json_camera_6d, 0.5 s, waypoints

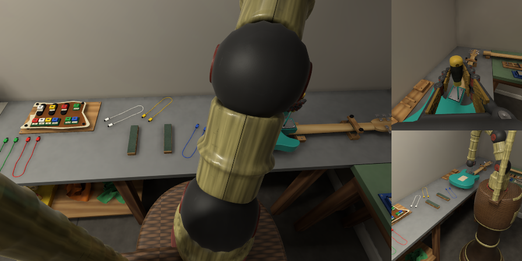R 390 -117 848, 84 -12 53, 45 71 -55, 32. Base. Camera 832, 3 -62 -78
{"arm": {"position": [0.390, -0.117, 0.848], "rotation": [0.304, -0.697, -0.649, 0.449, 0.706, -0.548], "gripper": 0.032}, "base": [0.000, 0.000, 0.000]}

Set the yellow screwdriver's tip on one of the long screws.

{"arm": {"position": [0.390, -0.113, 0.852], "rotation": [0.305, -0.697, -0.649, 0.448, 0.706, -0.548], "gripper": 0.000}, "base": [0.000, 0.000, 0.000]}
